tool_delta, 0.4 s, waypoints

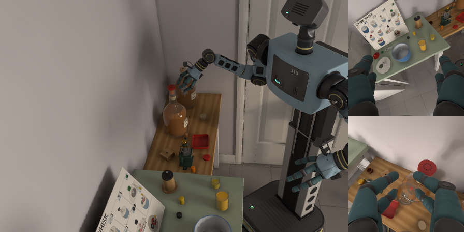R -62 1006 1457, -71 67 -20, -27 0 96, 24, tips 19 -20 131, 19 20 131, -19 23 131, -19 -22 131. L 317 859 676, -76 62 19, 49 35 80, 112, tips 19 66 131, 19 -66 131, -19 -66 131, -19 66 131. Base. Camera 1364, -7 64 77, 99 11 0

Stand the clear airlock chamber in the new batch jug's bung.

R474593446475499523500t500499500i500501500m500480494r500518494 B500500500
